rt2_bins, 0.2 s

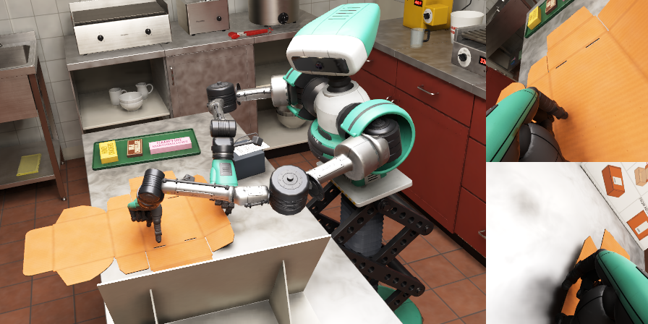R 445 55 35, 18 -15 -97, 12 98 -14, 18, tips 9 23 124, 17 69 125, 6 43 74, -10 40 66, -22 39 60. L 654 57 17, 2 0 -100, -16 99 0, 49, tips 14 -2 126, 14 -87 128, 6 -45 63, -10 -43 56, -22 -42 51. Base. Camera 749 1283 842, -25 -85 -47, -95 32 -6

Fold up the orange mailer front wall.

0 137 128 138 126 106 131 205 130 129 127 128 128 128 128 128 128 128 128 128 128 128 128 128 128 128 128 128 128 165 128 129 128 128 128 128 128 128 128 128 128 128 128 128 128 128 128 128
